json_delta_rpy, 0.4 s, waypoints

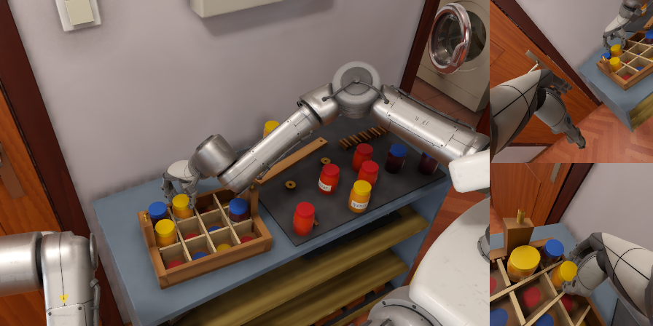R 704 170 101, 0 0 -100, 97 25 0, 40, tips 14 21 134, 26 78 135, 7 78 136, -11 46 60. L 548 517 265, 0 0 -100, -94 34 0, 104, tips 9 10 133, 25 -112 135, 7 -113 135, -11 -113 131. Base. Camera 18 555 944, 55 -49 -68, -65 -76 2

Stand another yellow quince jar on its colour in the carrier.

{"right": {"position": {"x": -0.2, "y": 0.5, "z": -4.1}, "rotation": {"roll": 0.0, "pitch": -0.1, "yaw": 0.0}, "grip": 0.24, "thumb": {"thumb_x": 0.1, "thumb_y": 16.4, "thumb_z": -3.0}, "index": {"index_x": -1.0, "index_y": -7.9, "index_z": -1.9}, "middle": {"middle_x": 0.1, "middle_y": -7.0, "middle_z": -2.2}, "ring": {"ring_x": 0.0, "ring_y": -0.4, "ring_z": 0.1}}, "left": {"position": {"x": -0.4, "y": -0.1, "z": 0.3}}}
